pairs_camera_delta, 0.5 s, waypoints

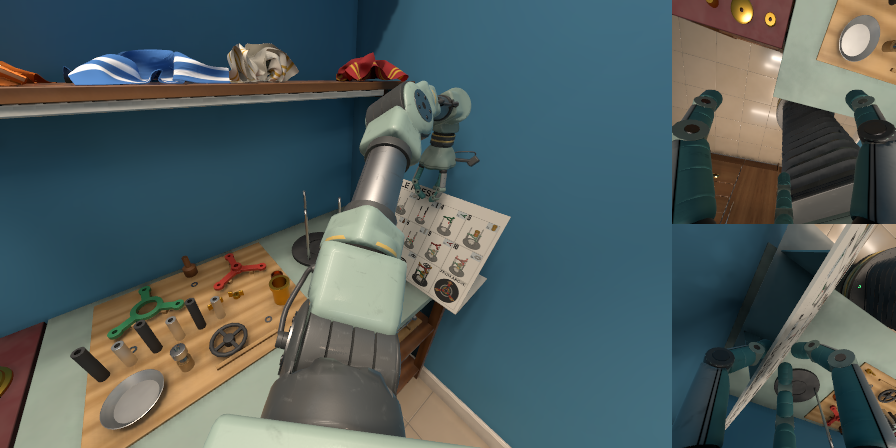R 284 -88 712, -1 85 53, -78 33 -54, 23, tips 0 -23 147, 15 9 145, -14 10 145. L -424 263 142, 0 85 53, 10 -53 84, 142, tips 0 82 147, 71 -41 147, -71 -41 147. Base. Head -84 32. Camera 572, 0 -85 -53

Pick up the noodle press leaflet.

R: position x=+19 y=+2 z=+20 rotation rx=+0.2 ry=+0.2 rz=-0.2 grip=+9 thumb thumb_x=+0 thumb_y=-4 thumb_z=-1 index index_x=+5 index_y=+2 index_z=+1 middle middle_x=-5 middle_y=+1 middle_z=+1 | L: position x=+0 y=+0 z=+0 rotation rx=+0.0 ry=+0.0 rz=+0.1 | base forward=+0 left=+0 turn_left=+0.0
